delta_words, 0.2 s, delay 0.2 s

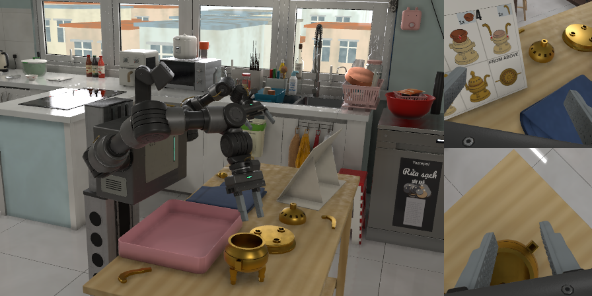R 99 588 1326, 23 89 -39, -78 -6 -62, 48. L 190 539 2228, 47 50 -73, -87 14 -47, 110. Base. Camera 842, 1 28 96, 100 -2 0

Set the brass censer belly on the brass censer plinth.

R left 33 down 65 away 31 tipaway 2 cw 10 tipleft 10 L right 0 B500500500
